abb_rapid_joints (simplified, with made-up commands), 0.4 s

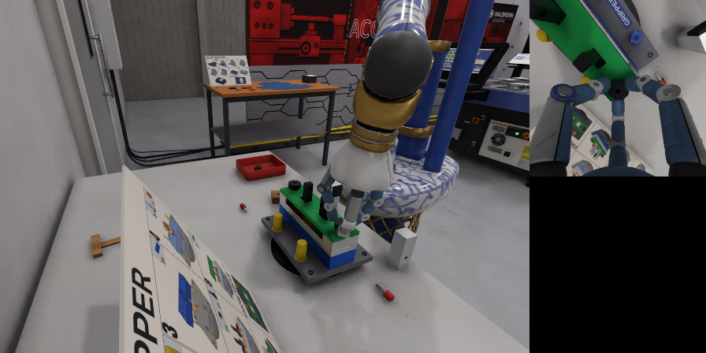R joints -27 37 0 72 -7 78 -64, 538 207 123, -5 -16 -99, -6 99 -16, 23, tips 0 -19 146, 17 9 147, -17 10 146. Torso joints 487. Base. Camera 899 411 394, -60 -67 -44, -75 66 2
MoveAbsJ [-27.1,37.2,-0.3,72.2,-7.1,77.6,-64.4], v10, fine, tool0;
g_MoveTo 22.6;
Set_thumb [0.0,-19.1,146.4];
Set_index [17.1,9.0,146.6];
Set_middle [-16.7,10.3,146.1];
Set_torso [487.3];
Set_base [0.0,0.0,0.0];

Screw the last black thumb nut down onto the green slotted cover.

MoveAbsJ [-33.4,37.6,-10.6,72.1,-1.1,77.4,-16.0], v150, fine, tool0;
g_MoveTo 7.9;
Set_thumb [0.0,-13.9,144.3];
Set_index [8.3,6.9,143.7];
Set_middle [-10.8,6.9,143.4];
Set_base [0.0,0.1,0.0];
